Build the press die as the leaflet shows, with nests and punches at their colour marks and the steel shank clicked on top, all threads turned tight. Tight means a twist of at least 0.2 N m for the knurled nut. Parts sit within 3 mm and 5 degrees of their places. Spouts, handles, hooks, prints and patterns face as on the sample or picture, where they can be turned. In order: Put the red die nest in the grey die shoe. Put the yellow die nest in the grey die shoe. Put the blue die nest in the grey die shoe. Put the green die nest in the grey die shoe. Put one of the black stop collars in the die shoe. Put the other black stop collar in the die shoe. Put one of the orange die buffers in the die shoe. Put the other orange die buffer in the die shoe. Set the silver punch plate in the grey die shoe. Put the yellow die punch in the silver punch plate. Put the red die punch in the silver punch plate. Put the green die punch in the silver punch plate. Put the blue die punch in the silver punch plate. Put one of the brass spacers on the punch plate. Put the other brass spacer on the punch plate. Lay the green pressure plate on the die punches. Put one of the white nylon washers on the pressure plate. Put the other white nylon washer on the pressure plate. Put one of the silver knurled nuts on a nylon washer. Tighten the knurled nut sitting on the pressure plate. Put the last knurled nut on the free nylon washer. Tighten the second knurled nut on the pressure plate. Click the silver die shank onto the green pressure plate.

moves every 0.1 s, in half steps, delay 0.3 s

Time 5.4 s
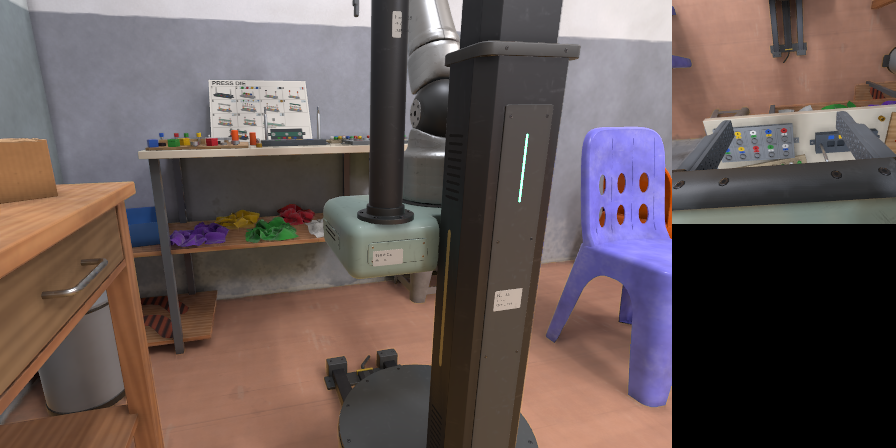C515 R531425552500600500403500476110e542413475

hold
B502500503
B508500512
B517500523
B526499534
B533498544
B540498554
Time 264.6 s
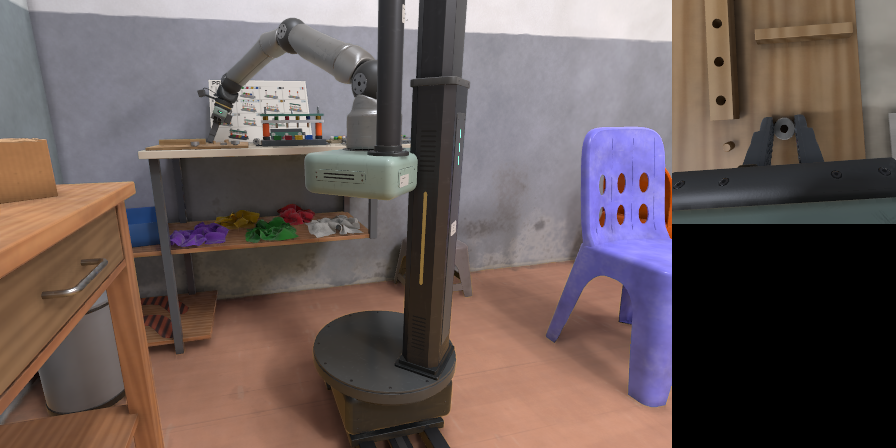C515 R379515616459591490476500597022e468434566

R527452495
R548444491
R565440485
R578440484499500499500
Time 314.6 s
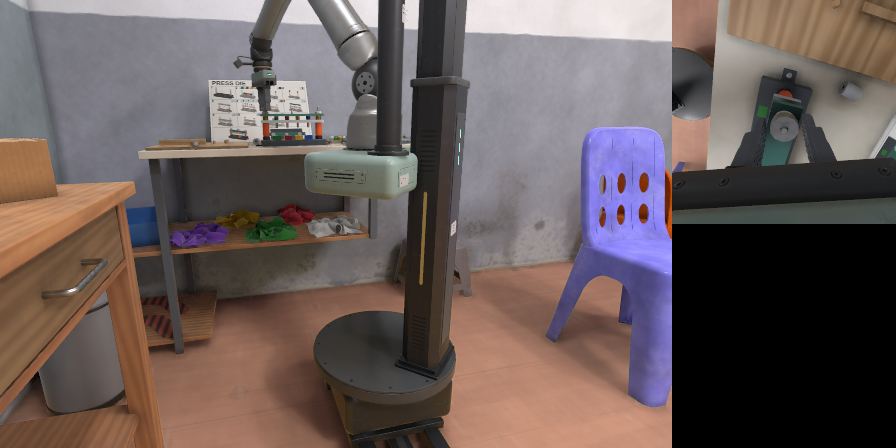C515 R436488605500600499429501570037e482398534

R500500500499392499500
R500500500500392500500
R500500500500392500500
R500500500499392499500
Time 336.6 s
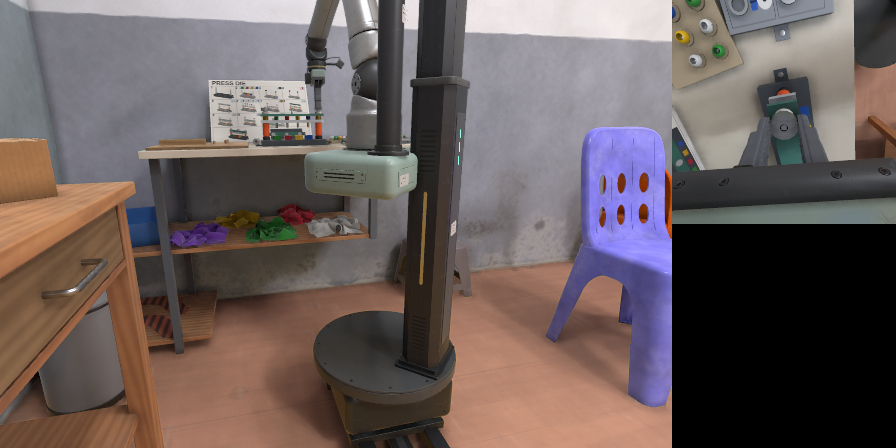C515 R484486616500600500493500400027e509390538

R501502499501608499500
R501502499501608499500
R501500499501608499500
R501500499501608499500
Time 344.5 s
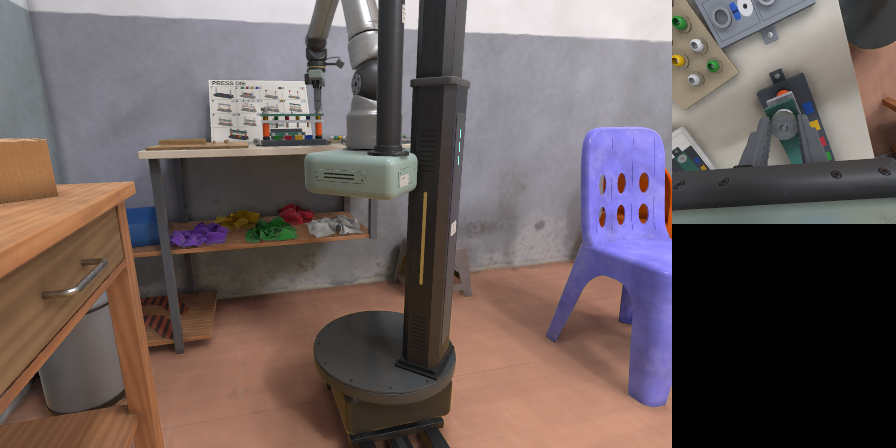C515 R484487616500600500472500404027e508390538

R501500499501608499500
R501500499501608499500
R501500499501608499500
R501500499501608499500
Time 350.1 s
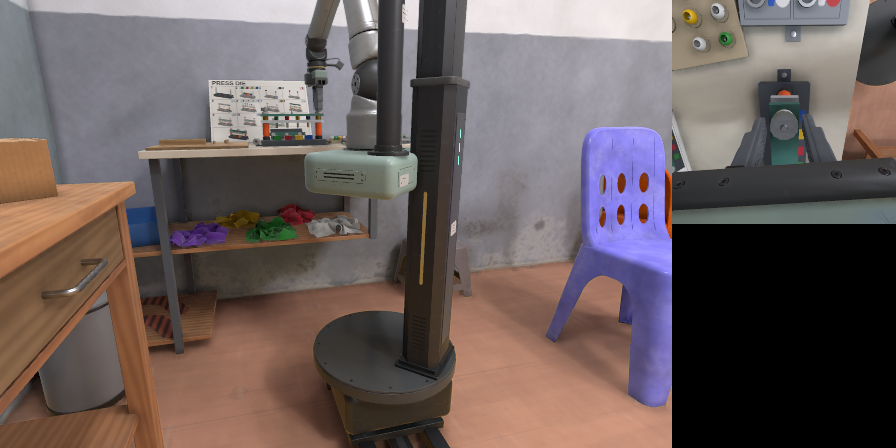C515 R484487616500600501551500414037e512390539

R500500500500392500500
R499500499500400500500
R500500500500438500500
hold
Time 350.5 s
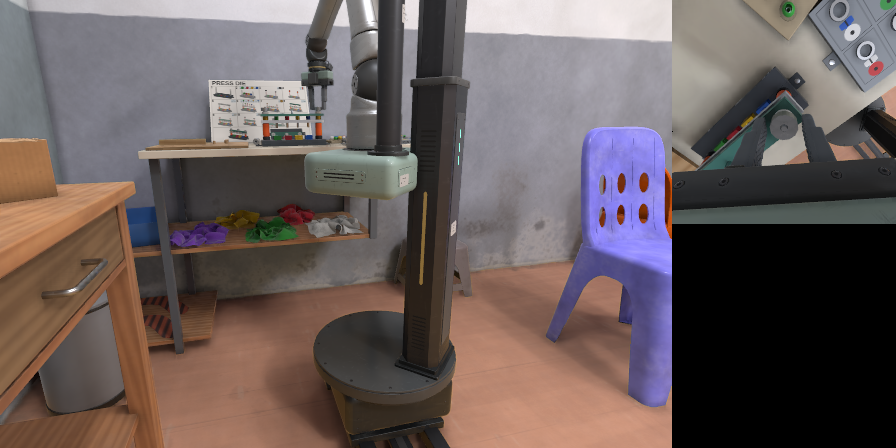C515 R484487616500600501598500480037e515390540

hold
R500500500500500500463
hold
hold
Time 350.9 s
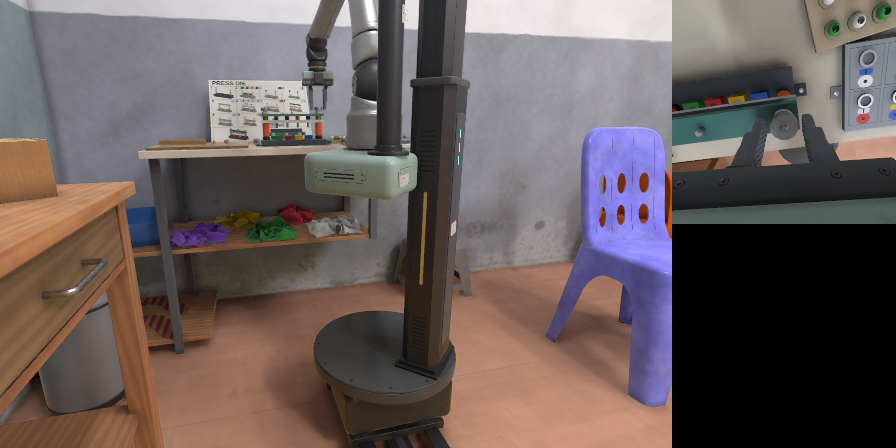C515 R484487616500600501598500518037e516390541

hold
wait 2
R500500500500548500500
R500502500500594500500
R500500500500606500500
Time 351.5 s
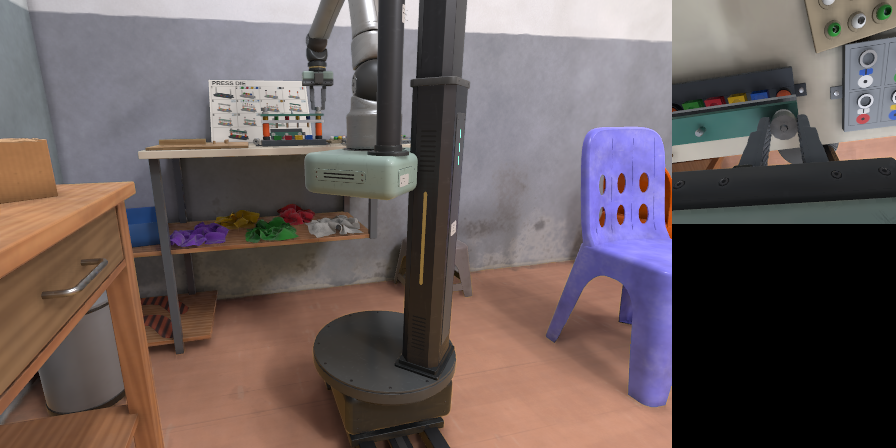C515 R484487616500600501598500518027e516390541

R500500500500608500500
R500500500500608500500
R500500500501608501500
R500500500501608501500
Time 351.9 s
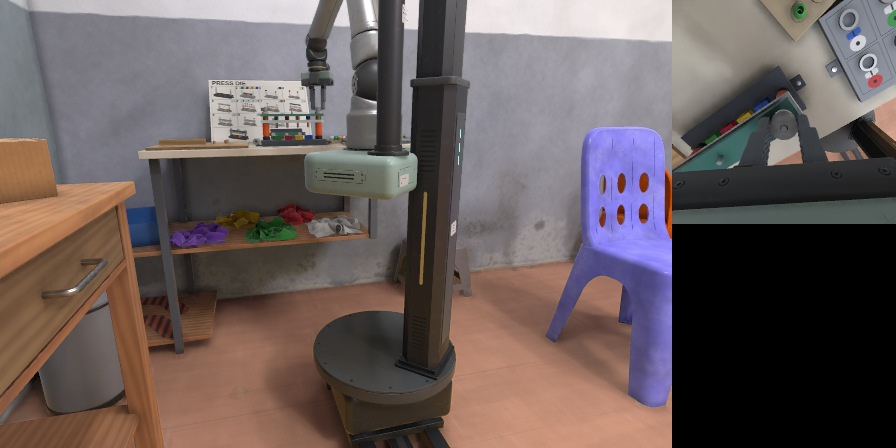C515 R484487616500600501588500453027e513390540

R500500500501608501500
R500500500501610501500
R500500500503608500500
R500500500503608500500
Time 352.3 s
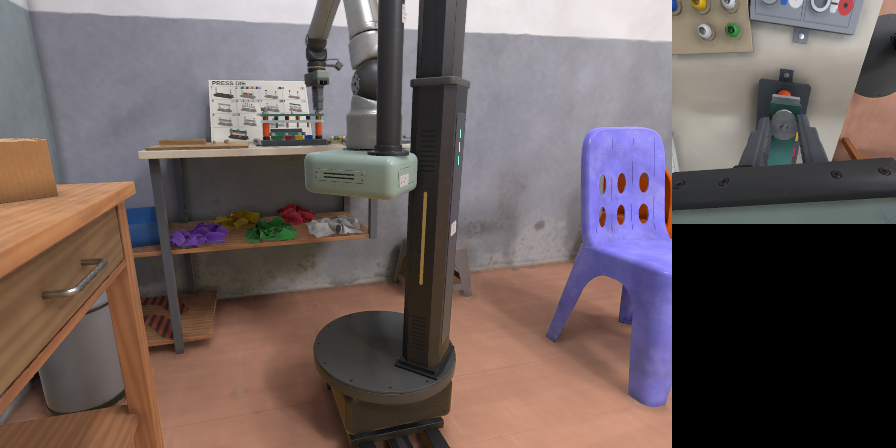C515 R484487616501600500524500403027e510390539

R500500500503608500500
R500500500503608500500
R500500500503608500500
R500500500501608499500
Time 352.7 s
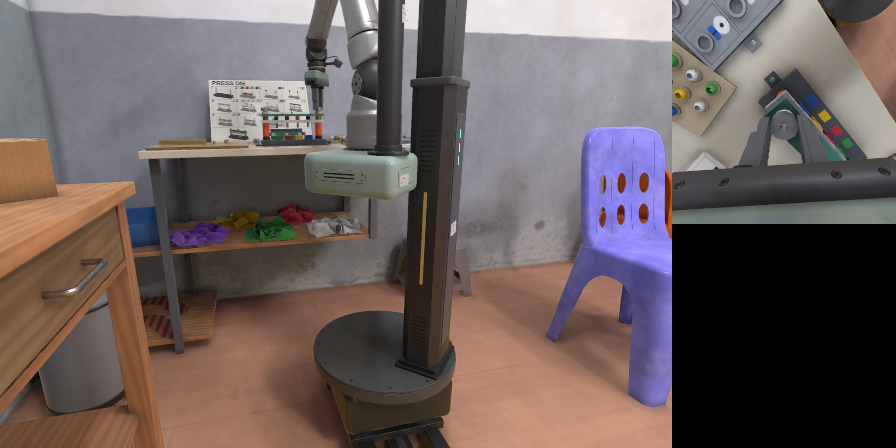C515 R484487616500600500444500417027e507390538

R500500500501608499500
R500500500501608499500
R500500500501608499500
R500500500501608499500
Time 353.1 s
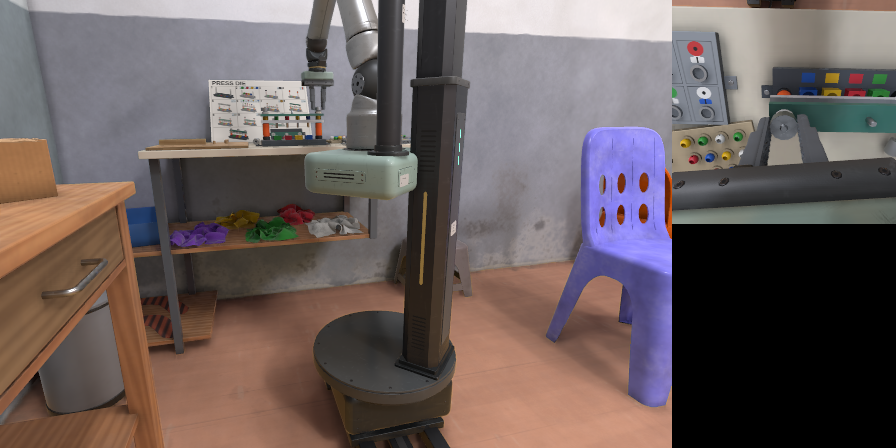C515 R484487616500600500401500486027e504390537

R500500500501608499500
R500500500500608497500
R500500500500608497500
R500500500500608500500
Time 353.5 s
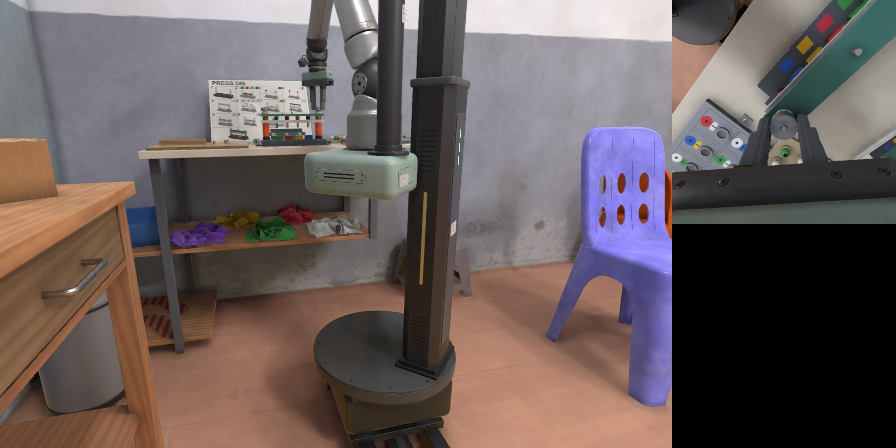C515 R484487616500600500423500564027e500391535

R499500499500610500500
R500500500500612500500
R500500500500614500500
R501500499500614500500
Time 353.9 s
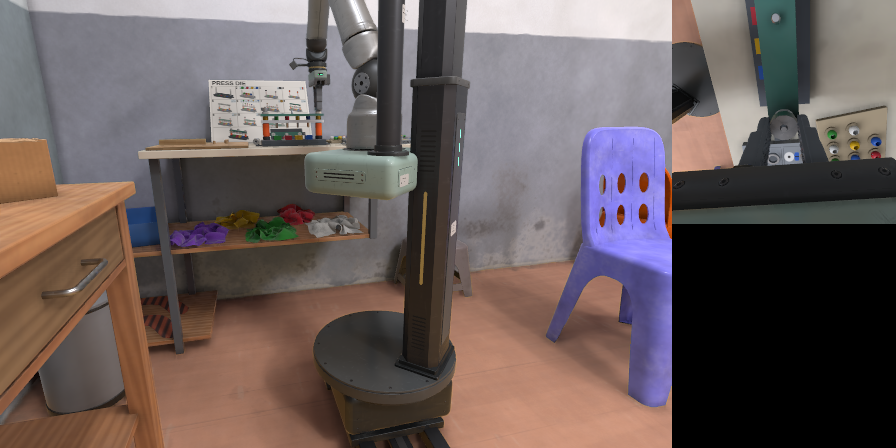C515 R484487616500600500494500600027e495392534

R501500499500612500500
R501500499500614500500
R500500500500606500500e460516492
R499500501500564500500
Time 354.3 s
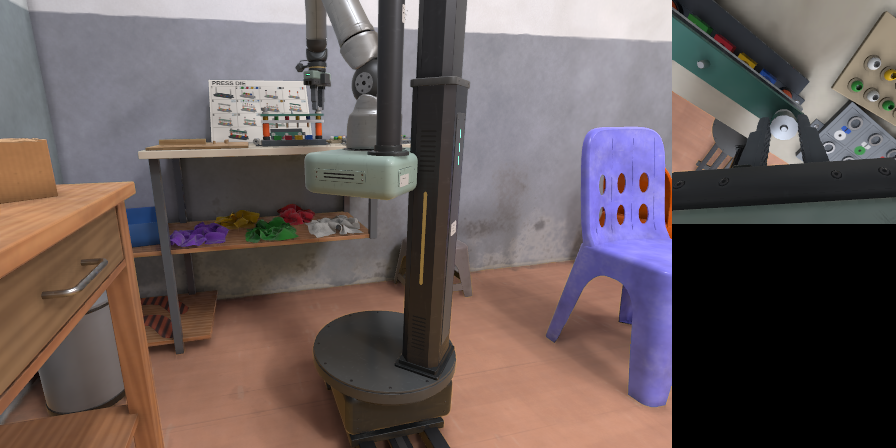C515 R484487616500600500570500571029e489394533

R500502500501526499500
hold
hold
R500502500500502500510
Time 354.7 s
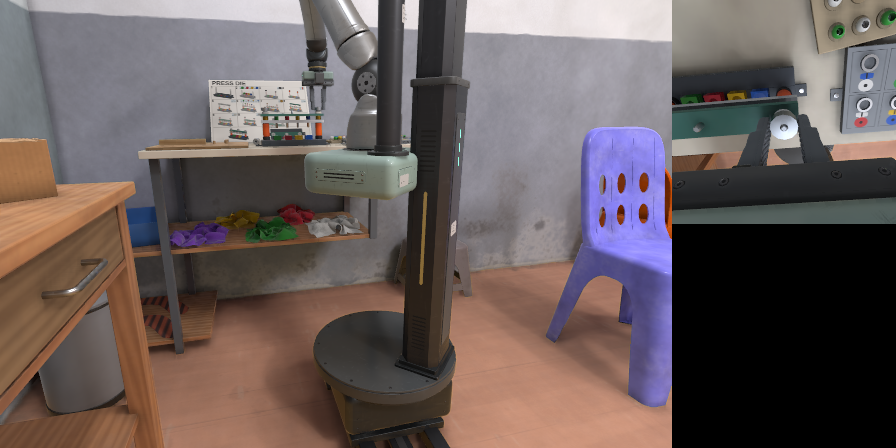C515 R484487616500600500598500519028e484396531

hold
hold
hold
R500498500500492500500
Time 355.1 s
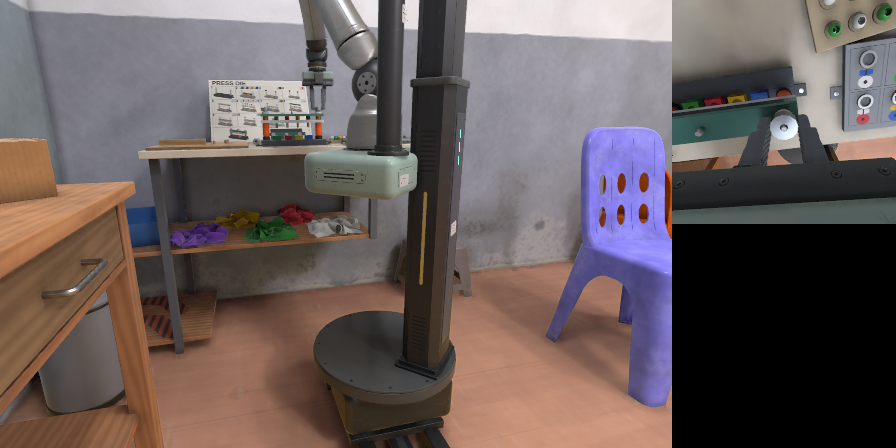C515 R484487616500600501598500518038e484396531

R500500500500454500500
R500500500499412499500
R501500499499396499500
R500500500500392500500
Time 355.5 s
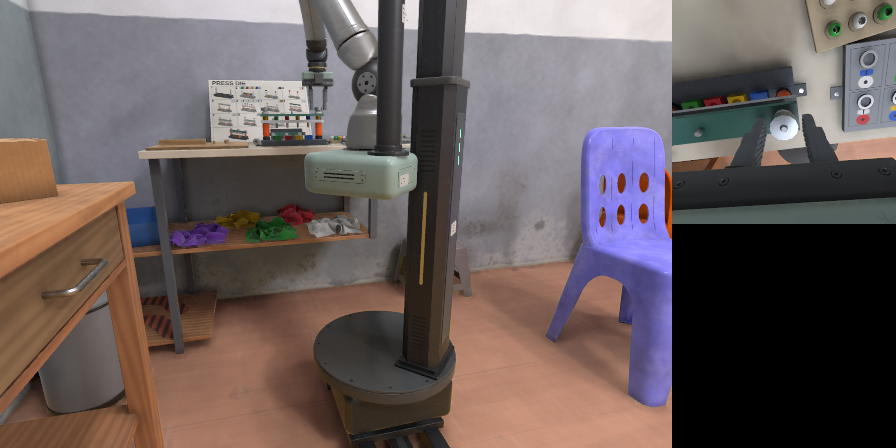C515 R484487616500600501597500525038e485395532

R500500500500392500500
R500500500499392501500
R500500500497392500500
R501500501500392500500
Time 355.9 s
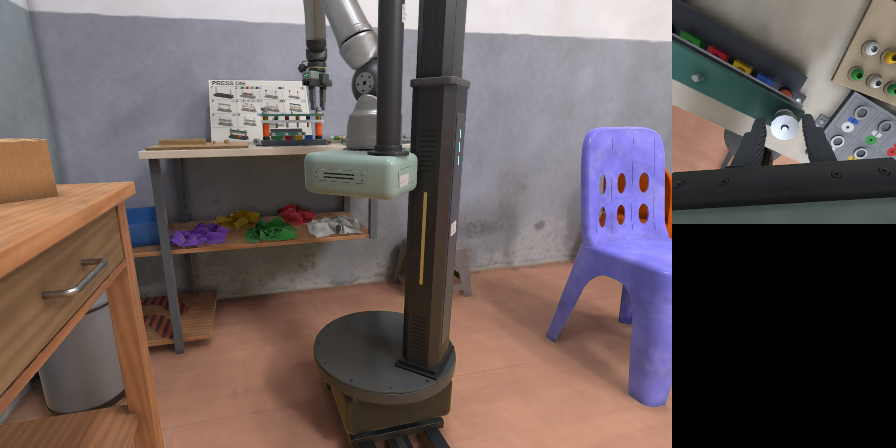C515 R484487616500600500549500587038e492393533

R500498500500392500500
R501496499500400500500
R500490500500440500500
R499478501500478500500
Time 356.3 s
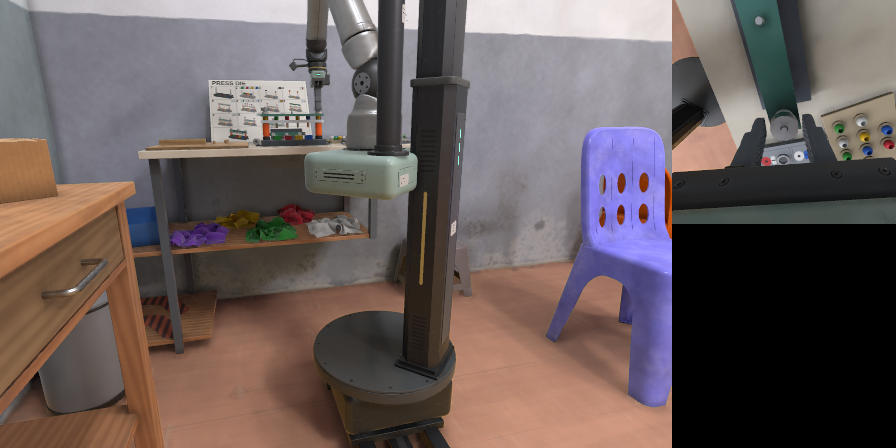C515 R484487616500600500468500595038e498391535

R486462503497488500500
R470454505494484503500
R441474512492476503500
R414502519492470503500
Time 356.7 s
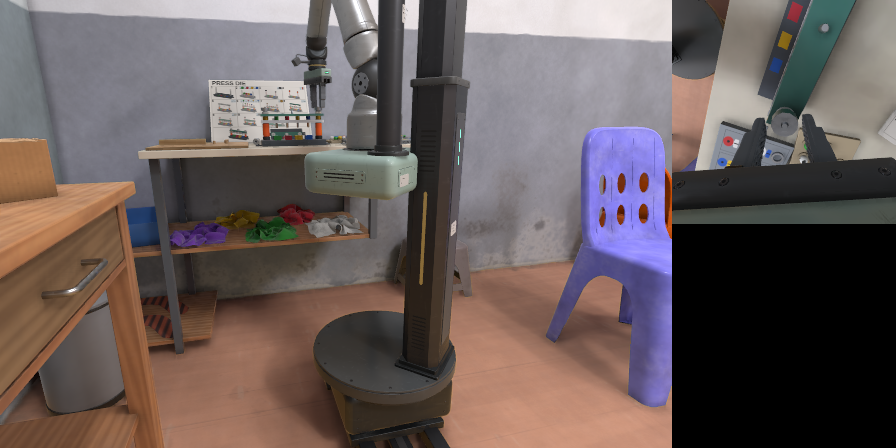C515 R483483616500600500434500575038e500390534

R400524522490466504500
R401534521489464506500
R403542520490464504500
R405546519490466504500
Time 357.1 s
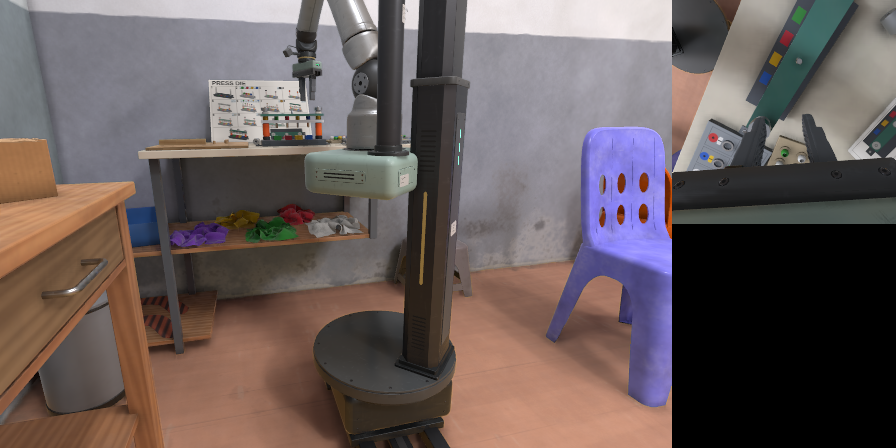C515 R468480619499600494420503560038e493396542

R407546521492466506500
R407548521492466506500
R410552518490466504500
R415554518490466504500
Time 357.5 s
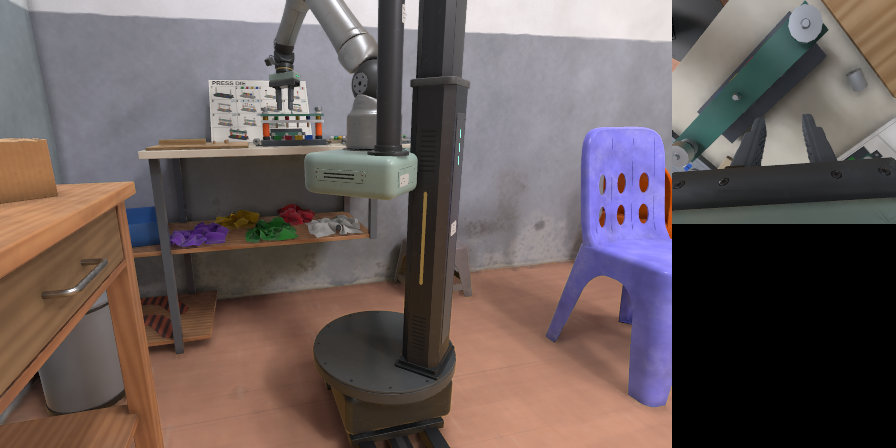C515 R447489624498599485407504536038e482410554

R429552515492470506500
R448548511493476504500
R470536507496484504500
R486526503497490503500
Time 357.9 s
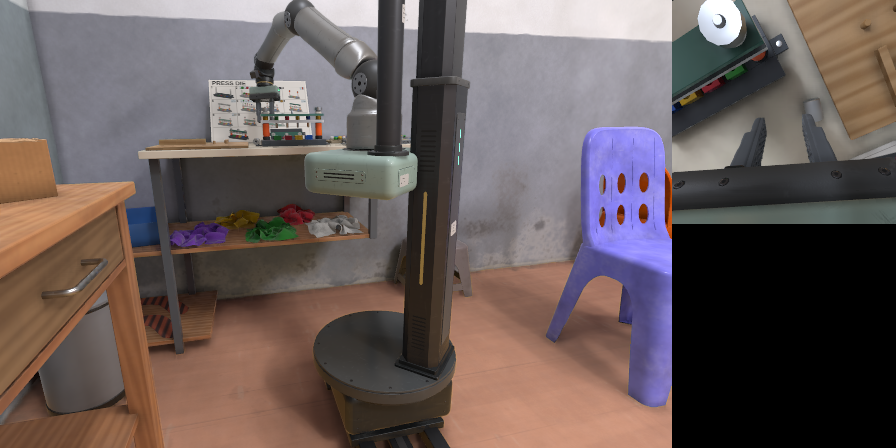C515 R427501628500597477400503510038e472430566

hold
R500504500
hold
R500500500
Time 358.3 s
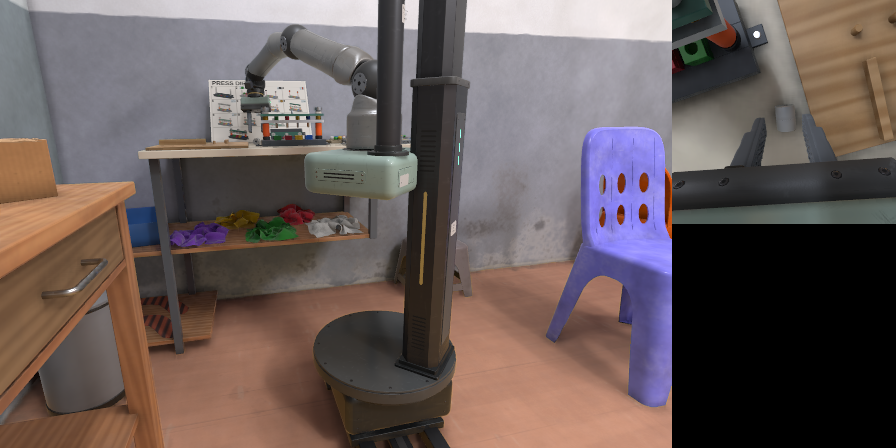C515 R421508629501596474400501498038e470439570

hold
R500510500
R499522501
R499532501
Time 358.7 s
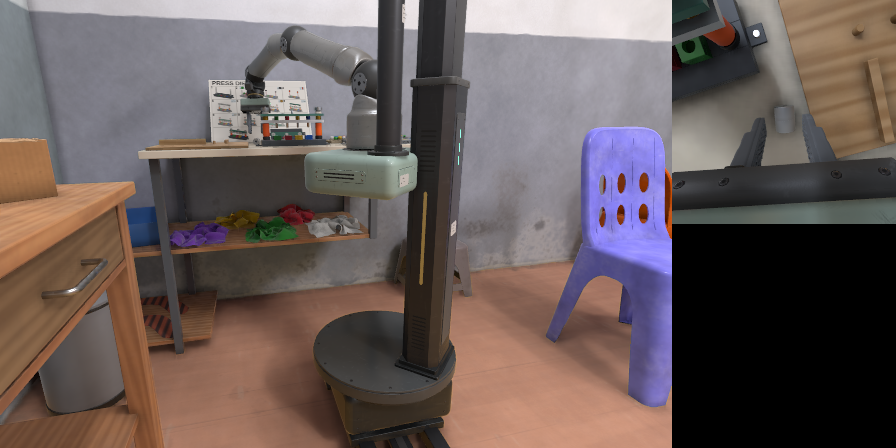C515 R421508629501596474400500498038e470439570

R500538500
R500534500
R500526500
R500514500
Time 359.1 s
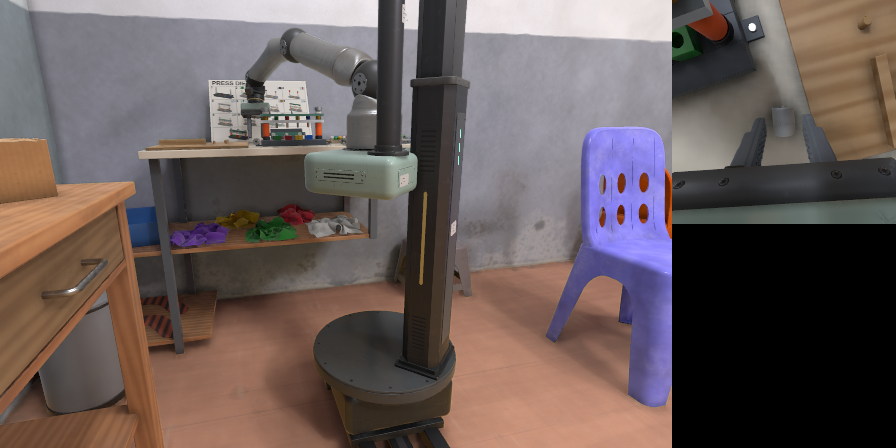C515 R421515629501596474400500498038e469441570

hold
hold
R500498500501500501462
hold
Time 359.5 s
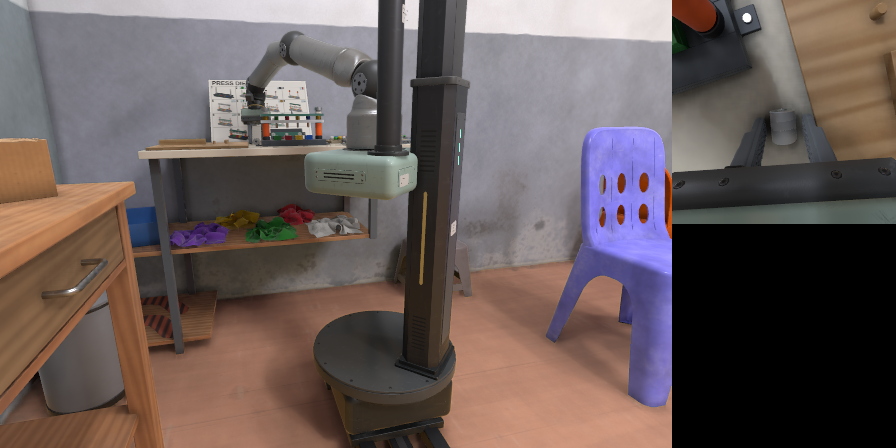C515 R421518630501596474400500498038e469442571

hold
R500500500
hold
hold
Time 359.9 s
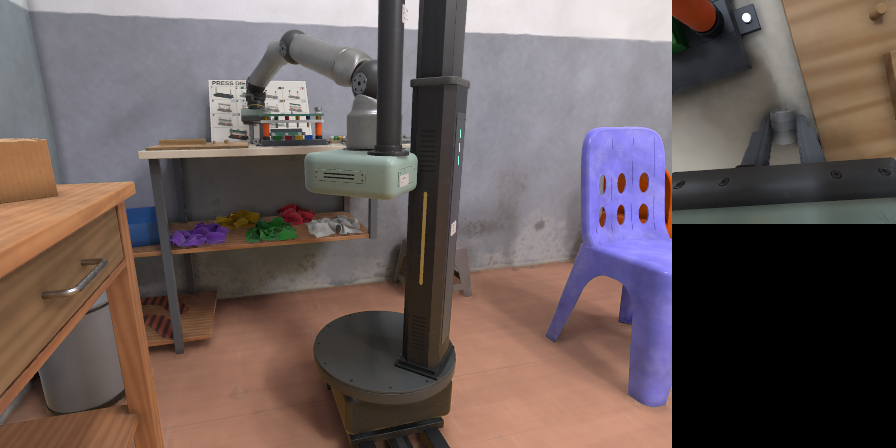C515 R421518629500597474400500498024e469441570

R500492500501502499500
R501482501504502499500
R501474501511502497500
R506470503518504496500
R510464501525506494500
R516460498532508493500
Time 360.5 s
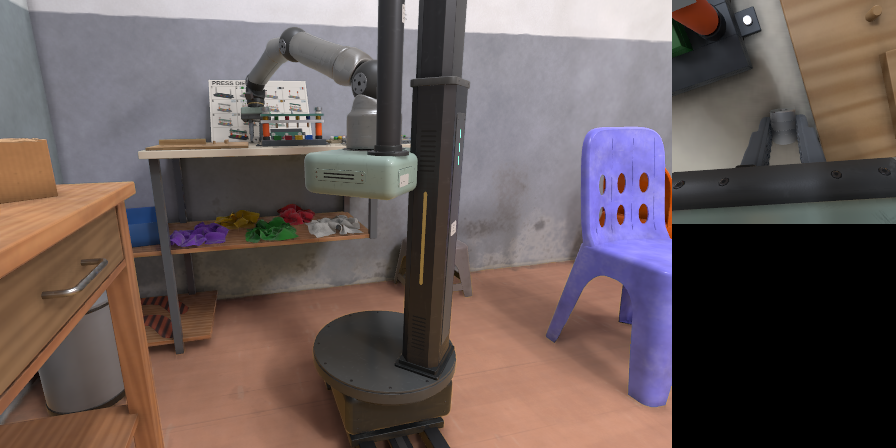C515 R422515630501598478400501500024e469438568

R520458494535508493500
R525460491534508491500
R528462491534508491500
R530464490535508493500
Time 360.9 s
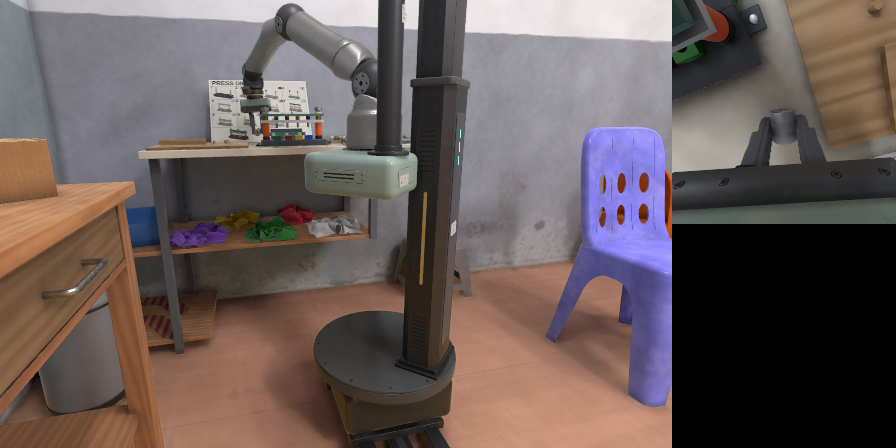C515 R425507629505600501400505506024e468422556

R531466488535508493500
R532466487534508491500
R532468487534510491500
R534468485534510491500
